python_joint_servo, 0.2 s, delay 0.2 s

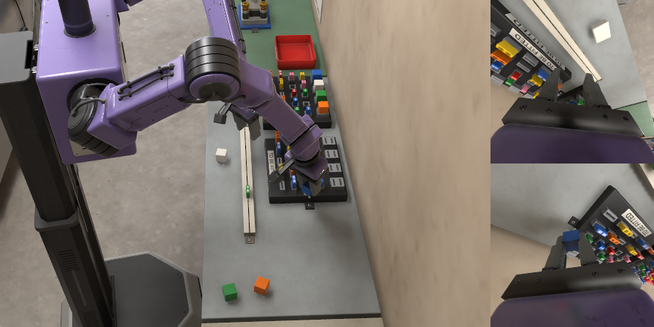R joints 133 20 11 105 -28 -24 -6, 533 -229 954, 21 14 -97, -57 82 0, 27. L joints 112 8 58 106 73 76 -78, 425 -5 969, 18 11 -98, -51 86 0, 46. Torso joints 833. Base. Camera 176 -1152 1987, 15 70 -70, 98 -21 -1
right.servo_j([2.321, 0.345, 0.196, 1.828, -0.488, -0.424, -0.105])
right.gripper.move(0.027)
left.servo_j([1.953, 0.133, 1.019, 1.841, 1.278, 1.325, -1.366])
left.gripper.move(0.046)
torso.move(0.833)
base.move(0.000, 0.000, 0.000)

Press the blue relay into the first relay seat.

right.servo_j([2.265, -0.029, 0.245, 1.585, -0.208, -0.524, 0.336])
right.gripper.move(0.017)
left.servo_j([1.938, 0.000, 1.015, 1.872, 1.220, 1.449, -0.927])
